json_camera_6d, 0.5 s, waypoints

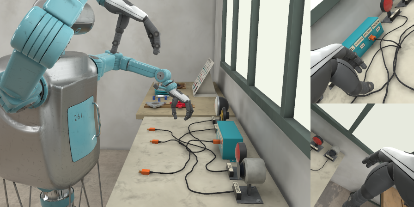R -54 -144 814, 2 97 24, 97 4 -22, 96, tips 15 -12 123, 21 106 124, 4 106 125. L 123 65 1474, -3 99 10, -92 -7 37, 35, tips 15 -21 124, 21 -72 125, 4 -72 125. Base. Camera 533, -2 -97 -24
{"right": {"position": [-0.054, -0.144, 0.814], "rotation": [0.225, -0.240, 0.944, 0.974, 0.038, -0.223], "gripper": 0.096, "thumb": [0.015, -0.012, 0.123], "index": [0.021, 0.106, 0.124], "middle": [0.004, 0.106, 0.125]}, "left": {"position": [0.123, 0.065, 1.474], "rotation": [-0.379, 0.084, -0.921, -0.925, -0.067, 0.375], "gripper": 0.035, "thumb": [0.015, -0.021, 0.124], "index": [0.021, -0.072, 0.125], "middle": [0.004, -0.072, 0.125]}, "base": [0.000, 0.000, 0.000]}

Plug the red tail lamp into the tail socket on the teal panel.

{"right": {"position": [-0.054, -0.144, 0.814], "rotation": [0.226, -0.239, 0.944, 0.974, 0.038, -0.223], "gripper": 0.096, "thumb": [0.015, -0.012, 0.123], "index": [0.021, 0.106, 0.124], "middle": [0.004, 0.106, 0.125]}, "left": {"position": [0.063, 0.062, 1.555], "rotation": [-0.881, -0.017, -0.473, -0.460, -0.207, 0.864], "gripper": 0.036, "thumb": [0.015, -0.021, 0.124], "index": [0.021, -0.073, 0.125], "middle": [0.004, -0.072, 0.125]}, "base": [0.000, 0.000, 0.000]}
